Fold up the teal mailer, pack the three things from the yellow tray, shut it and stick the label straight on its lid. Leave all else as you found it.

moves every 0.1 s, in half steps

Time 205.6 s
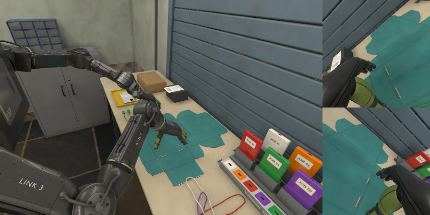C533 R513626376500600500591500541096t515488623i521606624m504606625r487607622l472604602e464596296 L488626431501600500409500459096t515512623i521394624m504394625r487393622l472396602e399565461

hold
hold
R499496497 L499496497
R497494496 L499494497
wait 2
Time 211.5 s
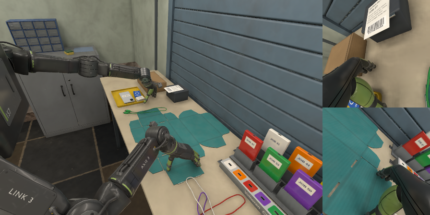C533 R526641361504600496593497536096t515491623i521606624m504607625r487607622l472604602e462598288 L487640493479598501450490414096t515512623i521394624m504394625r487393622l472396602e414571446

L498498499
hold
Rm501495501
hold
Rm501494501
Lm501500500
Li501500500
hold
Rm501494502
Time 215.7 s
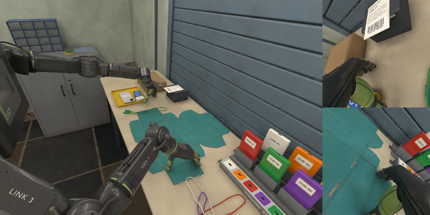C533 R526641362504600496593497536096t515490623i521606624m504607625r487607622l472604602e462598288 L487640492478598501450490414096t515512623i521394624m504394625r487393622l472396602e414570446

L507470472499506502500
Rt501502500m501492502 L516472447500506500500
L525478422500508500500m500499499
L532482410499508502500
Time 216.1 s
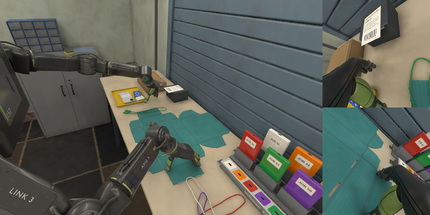C533 R526641362504600496593497536096t515491623i521606624m504607625r487607622l472604602e462598288 L490635482478598502446490416096t515512623i521394624m504394626r487393622l472396602e412569449

L537490401499508502500
L535500400500508500500e530498466
L529510411500508500500
L525512427500508500500
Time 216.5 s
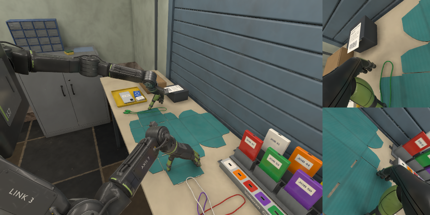C533 R526641362504600496593497536096t516491623i521606624m504607625r487607622l472604602e462598288 L498635462478597504441490420096t515512623i521394624m504393625r487393622l472396602e417569442

L515518453
L505524482
L499524497
L497520501
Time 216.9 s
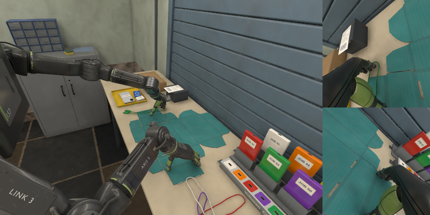C533 R526641362504600497593497536096t516490623i521606624m504606625r487607622l472604602e462598288 L500640456478597504440489421096t515512623i521394624m504393625r487393622l472396602e420572437

L496510507
Rm501491502 L493506517
Rt500501500 L489506533
L484504546497498501500m501500501
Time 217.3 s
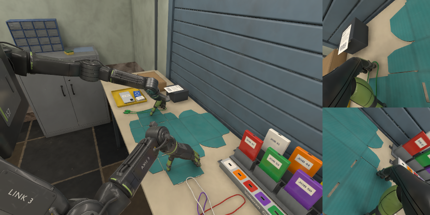C533 R526641361504600497593497536096t516491623i521606624m504607625r487607622l472604602e462598288 L500640459479598505439490421096t515512623i522394624m504394625r487393622l472396602e419572438

Rt499501500 L481504556497494501500i499500500
Rm500491501 L477504563499492502500
L474504563499494502500
L472504562499494502500
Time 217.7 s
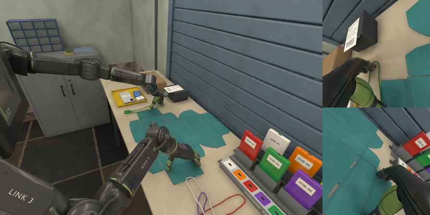C533 R526641361504600497593497536096t516491623i521606624m504606625r487607622l472604602e462598288 L496640471479598504442491419096t515512623i521394624m505395626r487393622l472396602e417572441

L468504562498494503500m499498500
L467504559497494501500
L465504558497494501500
L464504556499494502500
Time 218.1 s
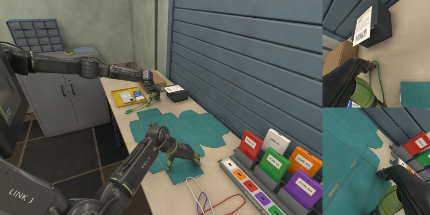C533 R526642362504600497593497536096t516491622i521606624m504606625r487607622l472604602e462598288 L491640484479598503445490417096t515512623i521394624m504394625r487393622l472396602e415572444

Rm501491502 L468504549499494502500
L470504541i501500500
L478504527499496502500
Lm499499500
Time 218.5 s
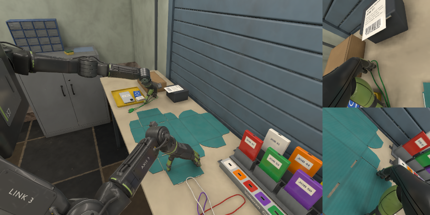C533 R526641362504600497593497536096t515491623i521606624m504606625r487607622l472604602e462598288 L487640492478598503447491415096t515512623i521394624m504394625r487393622l472396602e413571446

hold
hold
L491502500
Li499500500
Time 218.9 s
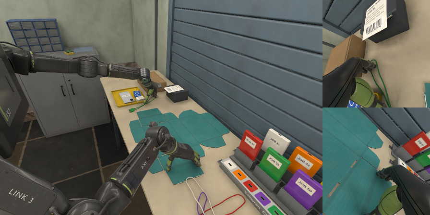C533 R526641362504600497593497536096t515491622i521606624m504606625r487607622l472604602e462598288 L487641492478598503448491415096t515512623i522394624m504393625r487393622l472396602e413571446

hold
hold
Li500501500m500501501
hold
hold
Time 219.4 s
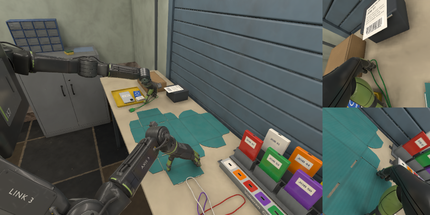C533 R526641362504600497593497536096t515491622i521606624m504606625r487607622l472604602e462598288 L487640493478598503448491415096t515512623i521394624m504393625r487393622l472396602e413571446

hold
Lm500501500
R493510496 L494500499
R493504496 L494492499
R493494496 L495482497497502501500
R494482499498498503500t500498501 L498470492499508502500m500501500e485482519
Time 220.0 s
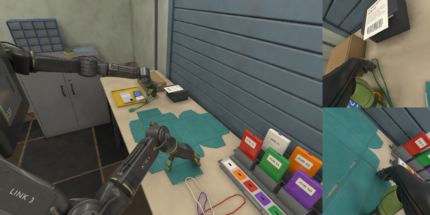C533 R526641361503600496593498536096t515491623i521606624m505603626r487607622l472604602e462598288 L486639493478597502447490416096t515512623i521395624m504393625r487393622l472396602e412571448

R502472501496496500500t500497501m500496501 L499464481501518503500
R516468509490488497500t500497500m500504499 L501470466503536502500
R525476516483478493500m499507499 L501480453505552503500
R536484525478470490500m499507499 L503486449505558503500
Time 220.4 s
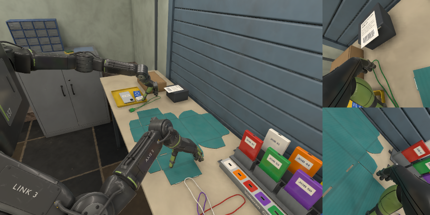C533 R529636363507599489590499545096t515488623i521606624m504602626r487607622l472604602e465594291 L487633486478597511428491431096t515512623i521395624m504394625r487393622l472396602e404568456

R545490530475464488500 L510488449507560504500
R548492529473462487500m500502499 L524490445510560506500
R548492529473462487500 L540494440515558506500e521494487
R546492528474462485500 L563498437518556505500e545494465
